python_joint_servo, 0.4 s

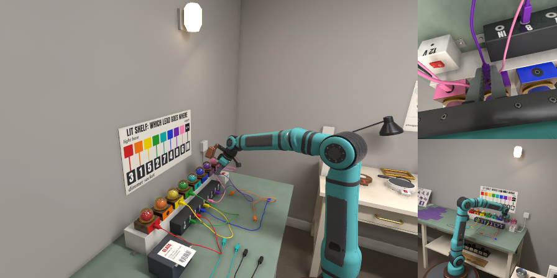R joints 11 2 105 16 49 -36, 755 -93 113, 44 12 -89, -28 96 0, 12. Camera 6 828 681, 64 -71 -29, -74 -67 1
arm.servo_j([0.201, 0.038, 1.831, 0.279, 0.862, -0.620])
arm.gripper.move(0.012)

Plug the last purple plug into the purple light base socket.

arm.servo_j([0.186, 0.064, 1.799, 0.259, 0.873, -0.595])
arm.gripper.move(0.000)
